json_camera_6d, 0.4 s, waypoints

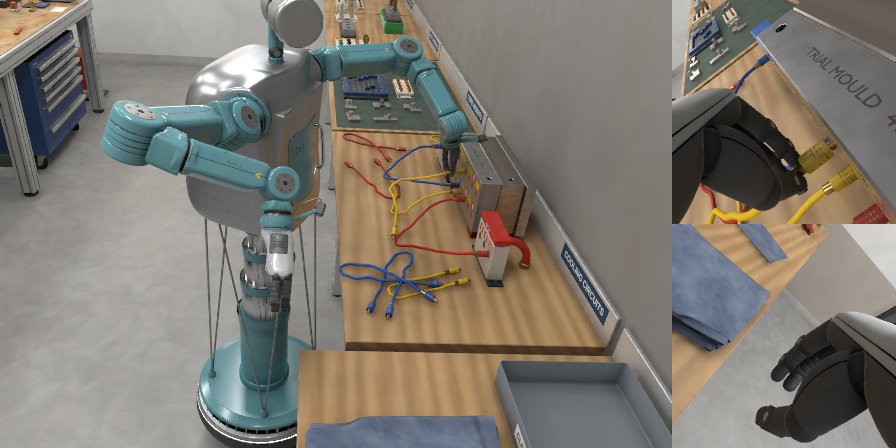R -106 146 1159, -6 84 54, 2 54 -84, 27, tips 15 26 124, 21 68 125, 4 68 125. L 366 -170 1870, 11 85 51, 3 51 -86, 4, tips 14 -34 124, 21 -54 125, 3 -52 126. Base. Camera 987, 6 -84 -54
{"right": {"position": [-0.106, 0.146, 1.159], "rotation": [0.998, 0.040, 0.054, 0.024, 0.539, -0.842], "gripper": 0.027, "thumb": [0.015, 0.026, 0.124], "index": [0.021, 0.068, 0.125], "middle": [0.004, 0.068, 0.125]}, "left": {"position": [0.366, -0.170, 1.870], "rotation": [0.994, -0.110, -0.029, 0.032, 0.510, -0.859], "gripper": 0.004, "thumb": [0.014, -0.034, 0.124], "index": [0.021, -0.054, 0.125], "middle": [0.003, -0.052, 0.126]}, "base": [0.000, 0.000, 0.000]}

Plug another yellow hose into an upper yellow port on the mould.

{"right": {"position": [-0.106, 0.145, 1.159], "rotation": [0.998, 0.040, 0.054, 0.024, 0.539, -0.842], "gripper": 0.028, "thumb": [0.015, 0.025, 0.124], "index": [0.021, 0.069, 0.125], "middle": [0.004, 0.069, 0.125]}, "left": {"position": [0.366, -0.170, 1.870], "rotation": [0.994, -0.110, -0.028, 0.033, 0.510, -0.859], "gripper": 0.000, "thumb": [0.022, -0.078, 0.099], "index": [0.018, -0.025, 0.109], "middle": [0.006, -0.034, 0.116]}, "base": [0.000, 0.000, 0.000]}
